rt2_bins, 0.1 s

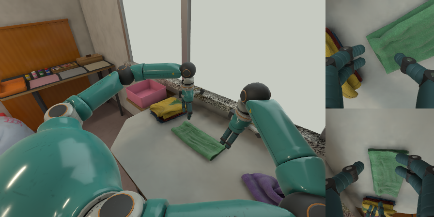R 579 -195 125, 14 22 -97, -99 1 -14, 50, tips 0 -34 145, 12 33 147, -12 33 147. L 614 74 91, 0 0 -100, -56 -83 0, 47, tips 0 33 145, 12 -31 147, -12 -32 147. Base. Camera 106 -402 598, 49 67 -56, 77 -63 -8

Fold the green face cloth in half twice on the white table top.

0 128 128 128 128 128 128 153 128 128 128 128 128 128 128 128 128 127 129 128 129 129 141 161 128 128 128 128 129 128 128 128 128 128 128 128
